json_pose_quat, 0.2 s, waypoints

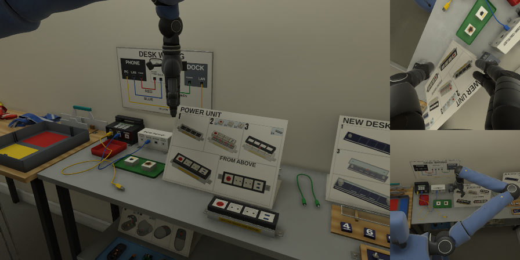R 628 -393 300, 0 0 -100, 87 49 0, 92, tips 0 -59 177, 15 55 178, -15 54 178. Base. Camera -196 -862 593, 84 39 -38, 42 -91 0
{"arm": {"position": [0.628, -0.393, 0.300], "rotation": [0.001, -0.504, -0.864, -0.002], "gripper": 0.092, "thumb": [0.000, -0.059, 0.177], "index": [0.015, 0.055, 0.178], "middle": [-0.015, 0.054, 0.178]}, "base": [0.000, 0.000, 0.000]}

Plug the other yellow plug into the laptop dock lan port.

{"arm": {"position": [0.639, -0.404, 0.301], "rotation": [-0.001, -0.534, -0.846, -0.003], "gripper": 0.085, "thumb": [0.000, -0.056, 0.177], "index": [0.015, 0.052, 0.178], "middle": [-0.015, 0.051, 0.178]}}
